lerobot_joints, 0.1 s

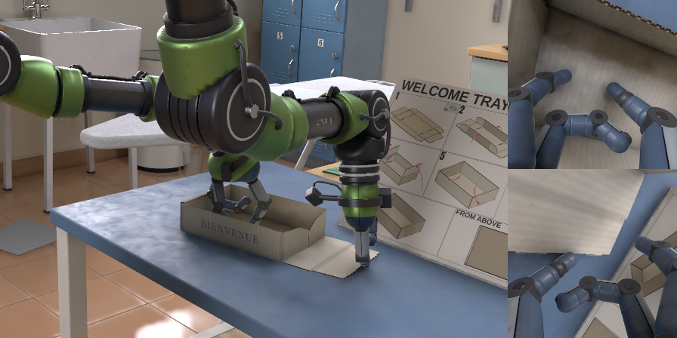R joints -1 8 77 -11 -92 -24, 561 -215 28, 48 12 -87, 75 44 49, 25, tips 0 -26 145, 12 55 147, -12 -22 98. L joints -20 4 78 34 -49 109, 529 22 19, 24 3 -97, 31 -95 5, 13, tips 0 25 146, 12 -31 148, -12 21 91. Torso joints 766. Base. Camera -459 -764 504, 76 58 -30, 62 -78 5
{"right_j1.pos": -1.3, "right_j2.pos": 8.0, "right_j3.pos": 77.0, "right_j4.pos": -10.8, "right_j5.pos": -91.9, "right_j6.pos": -24.4, "right_grip.pos": 20, "right_thumb_x.pos": 0.0, "right_thumb_y.pos": -25.9, "right_thumb_z.pos": 145.0, "right_index_x.pos": 11.5, "right_index_y.pos": 54.6, "right_index_z.pos": 146.8, "right_middle_x.pos": -11.5, "right_middle_y.pos": -21.8, "right_middle_z.pos": 97.6, "left_j1.pos": -20.2, "left_j2.pos": 4.3, "left_j3.pos": 77.6, "left_j4.pos": 33.7, "left_j5.pos": -49.0, "left_j6.pos": 108.8, "left_grip.pos": 10, "left_thumb_x.pos": 0.0, "left_thumb_y.pos": 24.7, "left_thumb_z.pos": 146.4, "left_index_x.pos": 11.5, "left_index_y.pos": -31.3, "left_index_z.pos": 147.6, "left_middle_x.pos": -11.5, "left_middle_y.pos": 20.6, "left_middle_z.pos": 90.6, "t1.pos": 766.2, "forward.pos": 0.0, "left.pos": 0.0, "turn_left.pos": 0.0}

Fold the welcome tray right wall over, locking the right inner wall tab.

{"right_j1.pos": -1.8, "right_j2.pos": 7.9, "right_j3.pos": 78.0, "right_j4.pos": -10.3, "right_j5.pos": -93.2, "right_j6.pos": -24.2, "right_grip.pos": 23, "right_thumb_x.pos": 0.0, "right_thumb_y.pos": -28.7, "right_thumb_z.pos": 145.7, "right_index_x.pos": 11.5, "right_index_y.pos": 54.8, "right_index_z.pos": 146.8, "right_middle_x.pos": -11.5, "right_middle_y.pos": -21.5, "right_middle_z.pos": 97.7, "left_j1.pos": -20.3, "left_j2.pos": 5.0, "left_j3.pos": 74.6, "left_j4.pos": 34.4, "left_j5.pos": -48.0, "left_j6.pos": 108.0, "left_grip.pos": 19, "left_thumb_x.pos": 0.0, "left_thumb_y.pos": 36.8, "left_thumb_z.pos": 149.2, "left_index_x.pos": 11.5, "left_index_y.pos": -29.0, "left_index_z.pos": 148.7, "left_middle_x.pos": -11.5, "left_middle_y.pos": 20.5, "left_middle_z.pos": 91.1, "t1.pos": 764.8, "forward.pos": 0.0, "left.pos": 0.0, "turn_left.pos": 0.0}
